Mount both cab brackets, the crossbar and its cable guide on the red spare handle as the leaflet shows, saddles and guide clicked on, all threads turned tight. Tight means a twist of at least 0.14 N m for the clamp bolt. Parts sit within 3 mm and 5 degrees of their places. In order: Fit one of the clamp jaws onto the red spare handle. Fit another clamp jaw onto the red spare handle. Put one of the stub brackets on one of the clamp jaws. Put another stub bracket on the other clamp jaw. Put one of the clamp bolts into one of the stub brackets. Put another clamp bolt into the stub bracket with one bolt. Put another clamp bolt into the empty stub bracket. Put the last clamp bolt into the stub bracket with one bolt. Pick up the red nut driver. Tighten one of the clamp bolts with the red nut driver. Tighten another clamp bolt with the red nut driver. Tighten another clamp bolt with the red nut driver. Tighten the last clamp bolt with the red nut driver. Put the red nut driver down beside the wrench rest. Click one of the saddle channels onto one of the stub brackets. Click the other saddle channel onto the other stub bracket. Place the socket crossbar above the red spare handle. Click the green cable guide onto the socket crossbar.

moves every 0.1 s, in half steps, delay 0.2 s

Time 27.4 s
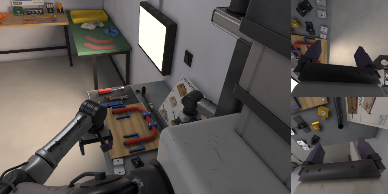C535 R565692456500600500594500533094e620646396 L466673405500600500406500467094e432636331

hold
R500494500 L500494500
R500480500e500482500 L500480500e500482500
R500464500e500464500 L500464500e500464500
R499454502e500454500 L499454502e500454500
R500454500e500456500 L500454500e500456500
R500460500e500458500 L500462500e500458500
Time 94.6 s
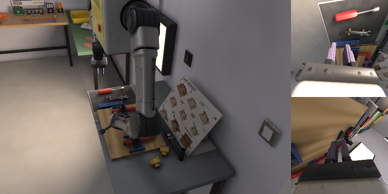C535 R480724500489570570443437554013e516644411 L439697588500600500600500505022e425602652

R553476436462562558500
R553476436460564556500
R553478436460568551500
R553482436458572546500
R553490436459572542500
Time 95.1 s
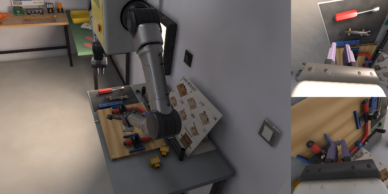C535 R493718485485584551511450586013e530633401 L439697588500600500600500505022e425602652

R552508440461572537500
R548526443463568531500
R538544454468556522500
R532554465475544516500
R518548479484528509500
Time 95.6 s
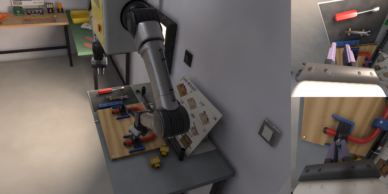C535 R507724469482594528575494566013e533626396 L439697588500600500600500505022e425602652

R510532489492514504500
R504516495496506501500
hold
R500500500
hold
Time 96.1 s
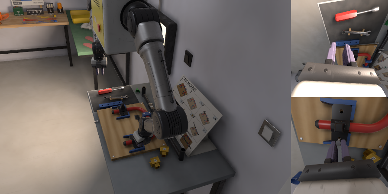C535 R509729467482595524582500558013e532629399 L438697588500600500600500505022e425602652

hold
R498504499
R498512499
R497518501
R497520501
R499520502
R500518500
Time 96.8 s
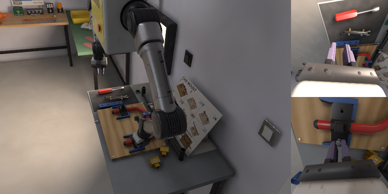C535 R508733467482595524582500558013e531631400 L438697588500600500600500505022e425602652

R500512500
R500508500
hold
hold
R499498502503498499500
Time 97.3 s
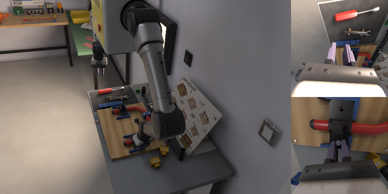C535 R509736467482595524582500558013e531632401 L439697588500600500600500505022e425602652

hold
hold
R499498502500500500510
hold
hold
hold
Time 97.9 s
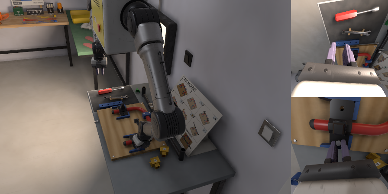C535 R509736467483595524581500558013e531632402 L439697588500600500600500505022e425602652

hold
hold
hold
hold
R501494498 L500506487500508500492
R501484496 L500514472500518500500
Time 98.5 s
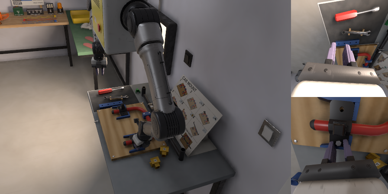C535 R508736467483595525581500558023e531632401 L438697588500600500600500505022e425602652

R504468489496500499500 L497526450500530500500
R506452483495500496500 L496536430500544500500
R512434468490502492500 L496546413500556500500
R518420456484502490500 L497550403500562500500
R524410447481500487500 L497552397500566500500e523598425
